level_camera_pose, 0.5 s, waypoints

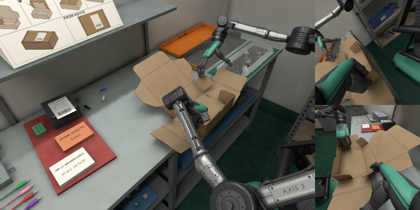R 258 572 857, 34 81 -48, -93 20 -31, 96, tips 15 -26 115, 21 119 116, 4 120 117, -12 122 112, -28 115 94. L 131 622 560, 2 100 -2, -72 0 -69, 0, tips 17 -41 124, 20 -54 125, 3 -50 125, -12 -48 120, -28 -49 110. Base. Camera 1470, -2 67 74, 100 3 0
R565643464534581452407520469096t500500500i500500500m500500500r500500500l500500500 L533656390502600498428500431000t500500500i500500500m500500500r500500500l500500500 B500500500

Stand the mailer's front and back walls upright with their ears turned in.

R563643454521583449403523499096i500499500m499499501r500498501l499501498 L533657390502600498428500431000t497474488i499517492m502509496r500501500
